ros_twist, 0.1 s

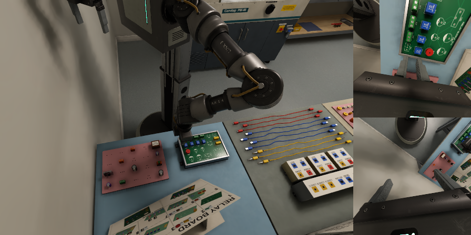R 355 61 513, 0 0 -100, -34 94 0, 110. L 240 452 79, 0 0 -100, 47 88 0, 22. Camera 560 717 813, -43 -42 -80, -74 67 5

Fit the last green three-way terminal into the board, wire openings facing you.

right_twist: {linear: {x: 0.000, y: 0.000, z: 0.000}, angular: {x: 0.00, y: 0.00, z: 0.00}}
right_gripper: {position: 0.110}
left_twist: {linear: {x: 0.240, y: -0.024, z: 0.000}, angular: {x: 0.00, y: 0.00, z: 0.00}}
left_gripper: {position: 0.022}
